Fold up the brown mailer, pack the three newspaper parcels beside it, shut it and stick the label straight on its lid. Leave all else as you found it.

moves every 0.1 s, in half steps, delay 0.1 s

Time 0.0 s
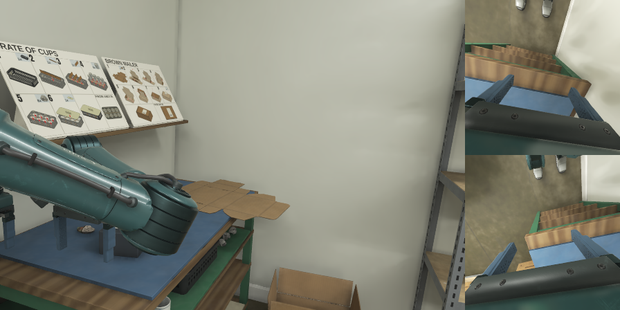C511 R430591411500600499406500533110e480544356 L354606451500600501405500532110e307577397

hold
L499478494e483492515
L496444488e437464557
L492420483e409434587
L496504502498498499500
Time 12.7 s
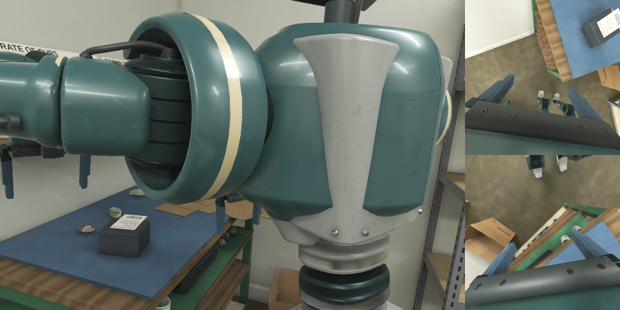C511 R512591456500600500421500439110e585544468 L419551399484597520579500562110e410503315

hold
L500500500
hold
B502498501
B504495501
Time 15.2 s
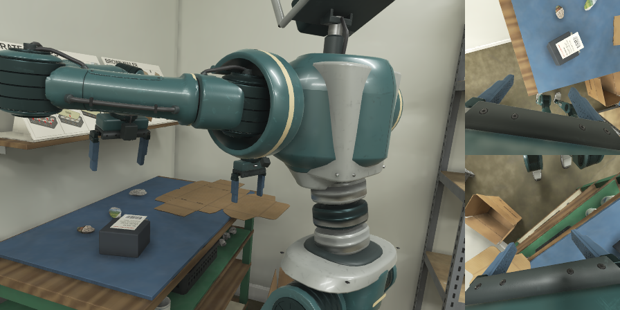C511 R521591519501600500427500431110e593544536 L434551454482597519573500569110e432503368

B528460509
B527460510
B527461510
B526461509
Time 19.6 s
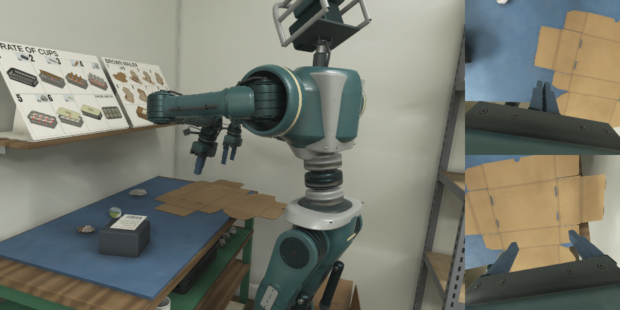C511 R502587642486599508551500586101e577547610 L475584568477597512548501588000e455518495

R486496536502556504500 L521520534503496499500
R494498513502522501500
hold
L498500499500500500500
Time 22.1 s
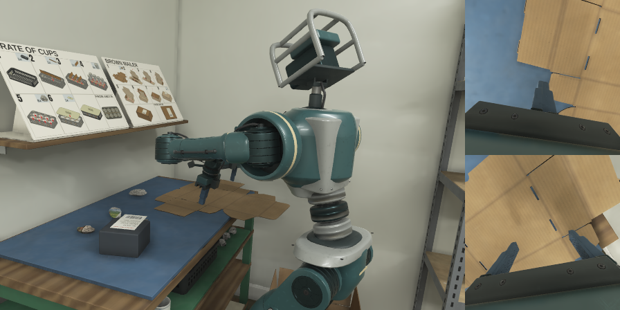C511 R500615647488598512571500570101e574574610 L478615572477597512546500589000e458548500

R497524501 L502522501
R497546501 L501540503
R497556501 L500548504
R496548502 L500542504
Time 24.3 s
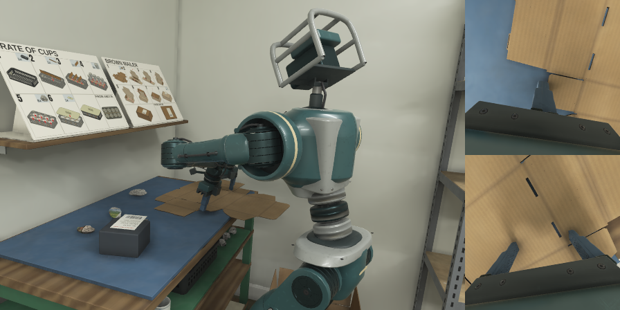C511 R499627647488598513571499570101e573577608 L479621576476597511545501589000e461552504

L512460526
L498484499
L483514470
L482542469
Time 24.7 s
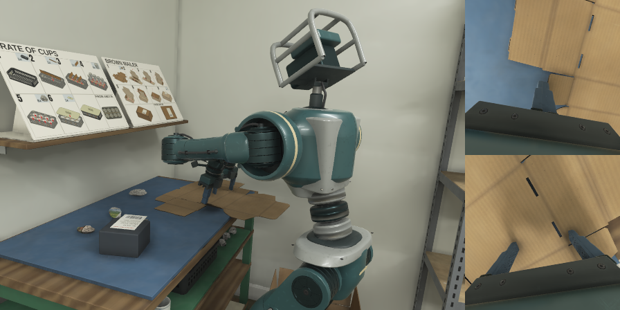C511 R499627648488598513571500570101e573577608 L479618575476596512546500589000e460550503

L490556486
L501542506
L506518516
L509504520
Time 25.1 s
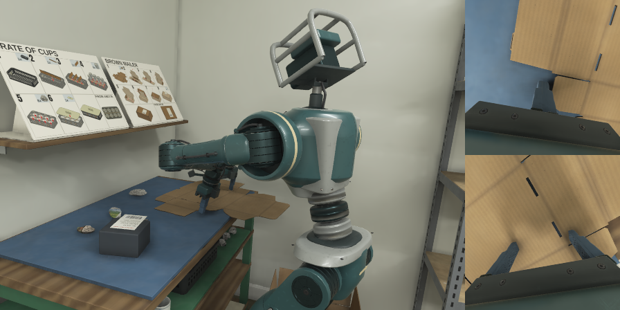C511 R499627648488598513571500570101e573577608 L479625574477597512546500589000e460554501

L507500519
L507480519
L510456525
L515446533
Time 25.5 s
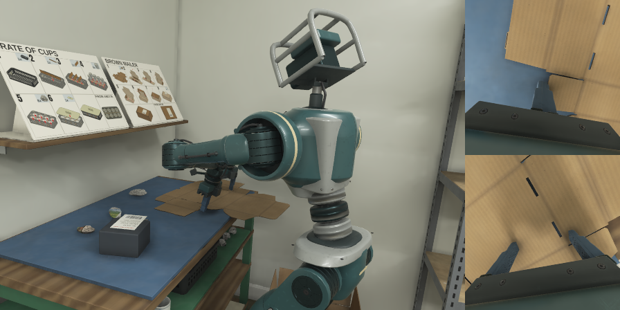C511 R499627648488598513571500570101e573577608 L480623577476597511545501589000e462554504

L518452540
L520458546
L523468550
L524484551
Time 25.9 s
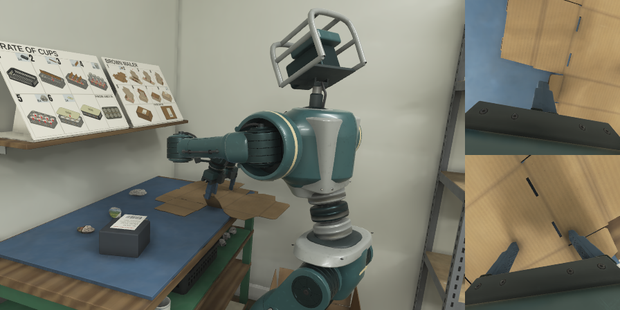C511 R499627648487598513571500570101e573577608 L484611585476597512545500589000e466548511

L524494551
L524510551
L523524550
L520534546
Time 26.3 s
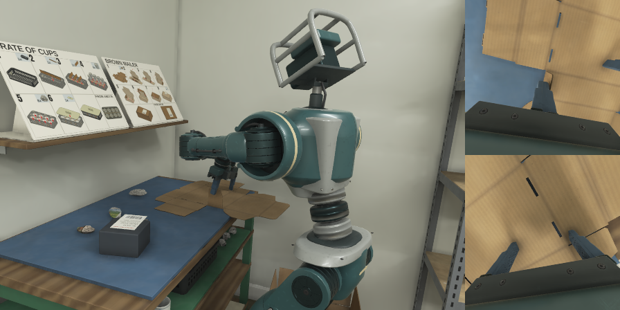C511 R499627648488598513571500570101e573577608 L489612594477597512546500589000e473548518

L518540542
L515548533
L512550526
L506534516
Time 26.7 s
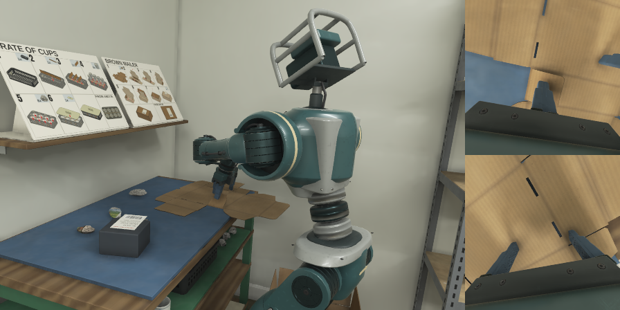C511 R499627648488598513571500570101e573577608 L493620602477597512546500589000e483552525

hold
hold
L499502502
hold
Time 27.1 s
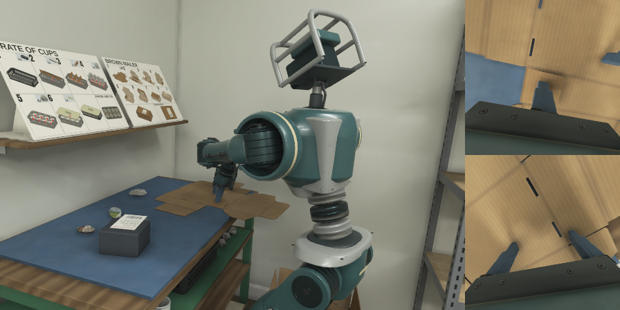C511 R499627648488598513571500570101e573577608 L493623603477597512546500589000e487555526

hold
L498504503
L498506503
hold
hold
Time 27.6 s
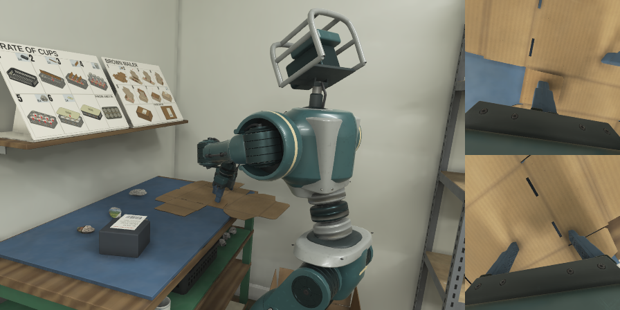C511 R499627648488598513571500570101e573577608 L493623603477597512546500589000e487555526

hold
L496474495
L491446487
L488436481498500496500
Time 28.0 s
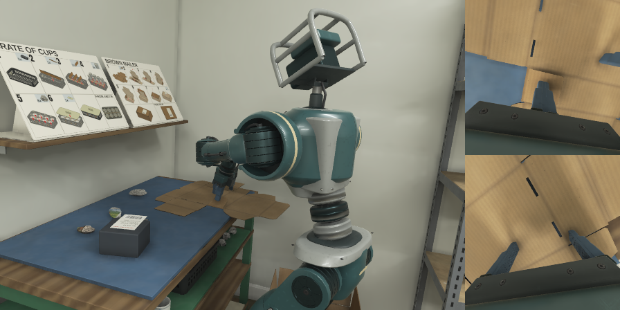C511 R499627648488598513571500570101e573577608 L493618602477596512546500589000e483552525

L487438475494500491512
L491440473486500474500
L496442473479500458526
L496464481484500466500
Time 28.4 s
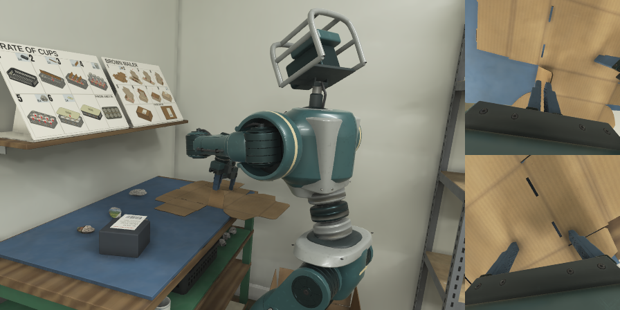C511 R499627648487598513571500570101e573577608 L491606597489599505546500589012e478547522

L496490488492500486524
L495502492
L496502495
L497502498
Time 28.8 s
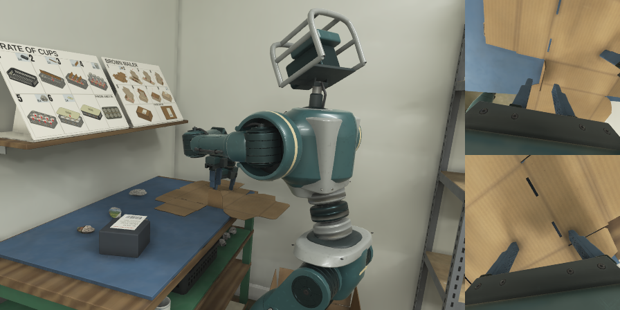C511 R499627648488598513571500570101e573577608 L490602594500600500546500589041e475546520

hold
hold
L499530502
L497556501500498500495
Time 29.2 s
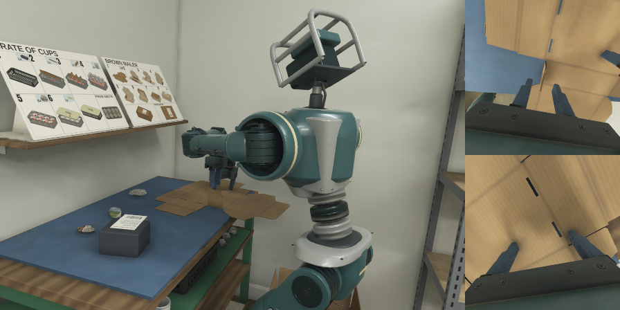C511 R499627648487598513571500570101e573577608 L490604593500600500546500589041e475547520

L499564502
L498556503500500500493
L501554503
L499550502
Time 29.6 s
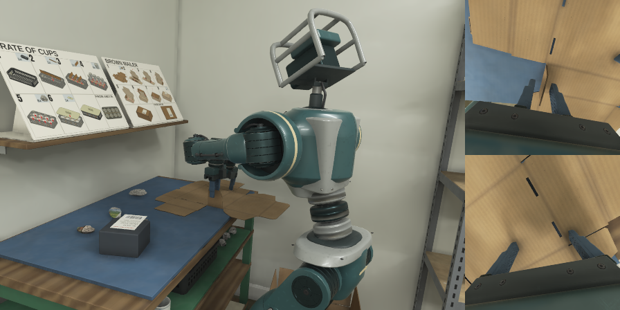C511 R499627648488598513571500570101e573577608 L490615594500600500545500589030e477552520

L498532503
hold
L499502502
L499502502500500500492
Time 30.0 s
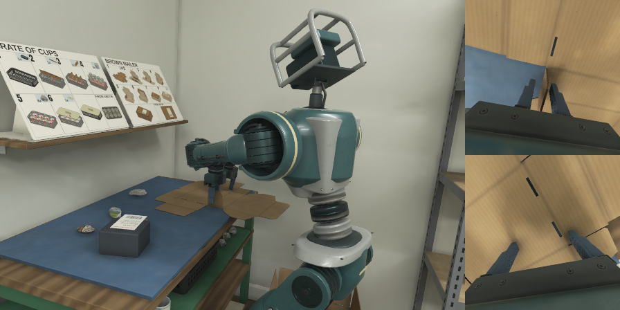C511 R499627648488598513571500570101e573577608 L490621594500600500545500589030e478555520

L499502502
hold
L499502502498500499492
hold
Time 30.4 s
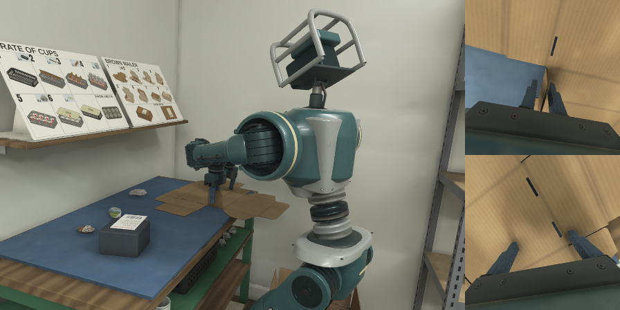C511 R499627648488598513571500570101e573577608 L490621594500600500545500589018e478555520

L499502502500500500494
hold
L499502502500500500497
hold
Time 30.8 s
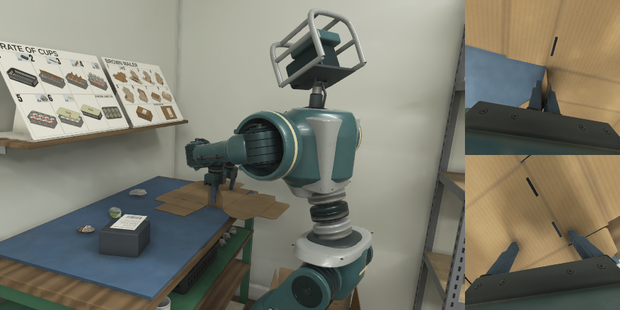C511 R499627648488598513571500570101e573577608 L490621594500600501545500589003e478555520

hold
hold
L498502499497500501497
hold
hold
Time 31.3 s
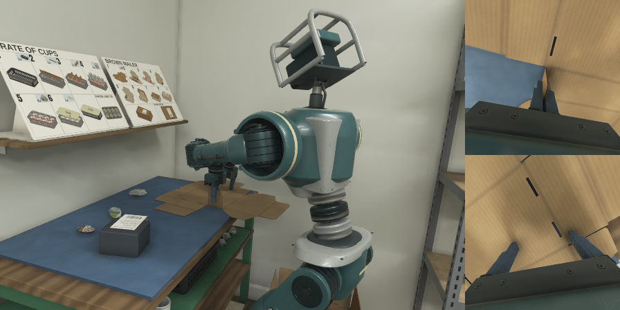C511 R499627648488598513571500570101e573577608 L490621594500600500545500589003e478555521

R501484498 L498500499
R502448497498500499492 L498498499
R506428499 L496496495
R514438497502500501492 L498496489
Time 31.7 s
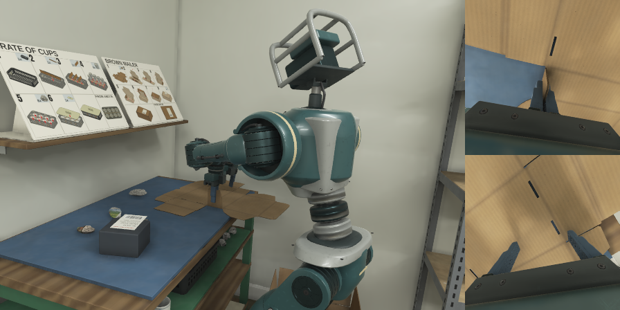C511 R500618647488598512571500571093e574575610 L490620594499600500545501589003e478555520

R524464496501498503492e523502508 L496498483
R528482494501496503492 L496500481
R532492494503496502492 L495500478
R532490494503496502492 L496502476
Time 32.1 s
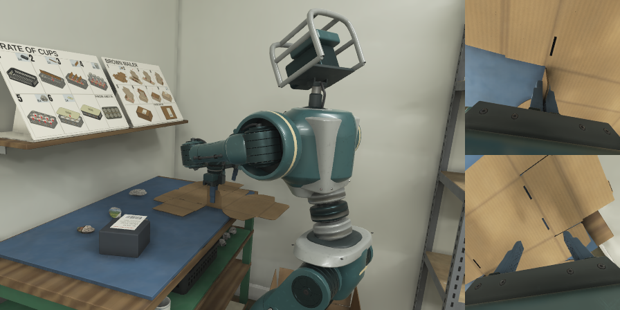C511 R505613646486598514569500572077e580576611 L489620590499600500545501589003e474555517

R532492494501498503492 L496502476
R530492493501498503492 L494500475
R530492493502496501492 L493500477
R530492493503496502492 L493500477
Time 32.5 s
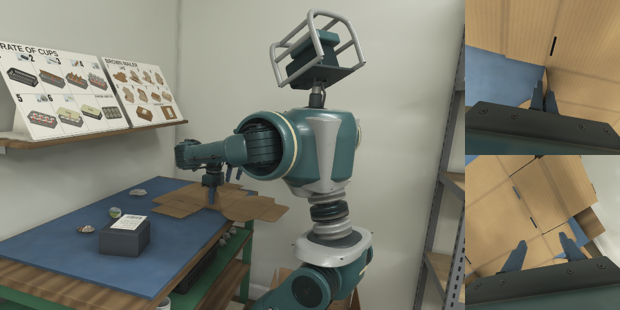C511 R512611645484598515568500574061e588577612 L488620585499600500545500589003e469555513

R532492494503496502492 L495500478
R532492494501496503492 L493500477
R530490493501496503492 L493500477
R530494490502496501492 L494502472
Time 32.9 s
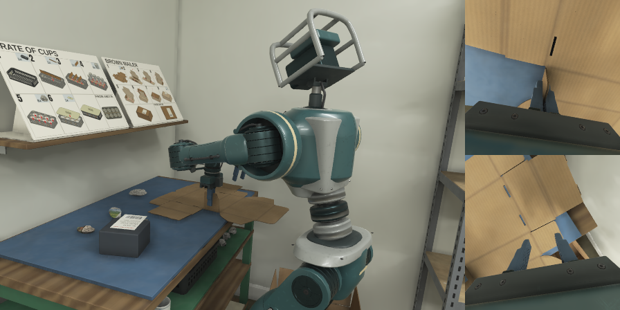C511 R519609643481597516566500576045e597578612 L486620580499600500545500589003e466555508

R523502482502494501492 L491500459
R515510472502490501492 L485500441499502497500
R510518459500486500492 L480500423
R503522450500484500492e519518486 L481500414498504499500
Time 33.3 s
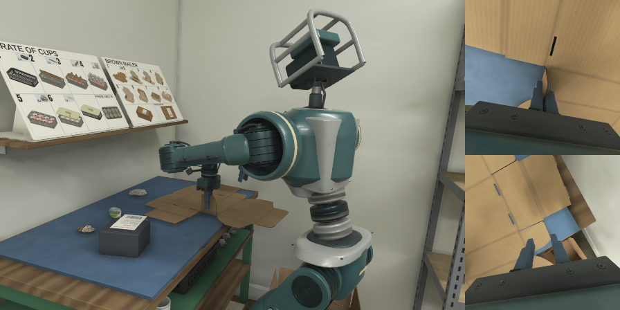C511 R522610637479597516560500580029e603579611 L484620568500600500546500589003e458555498

R502528444500482500492 L484500409498506499500
R502528444500482500492 L487500416498506499500
R504518464500488500492 L493506448498504499500
R501506487500494500493 L497510482
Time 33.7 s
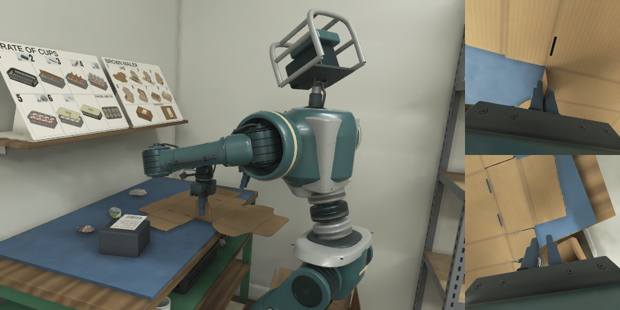C511 R523615627478597514551500586013e606582609 L481620552500600500549500587003e452555485

R500502500498498499495 L501508498
R500500500498500499496
R500500500500502500497
hold
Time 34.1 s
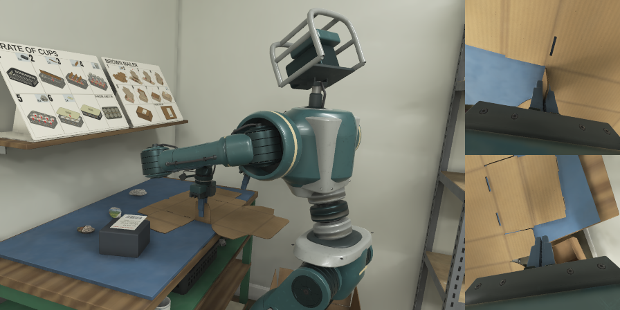C511 R523615627478597513550500587000e606582609 L481620552500600500550500587003e452555483

R499500502500500500500
R499504502
R497524498
R494546494
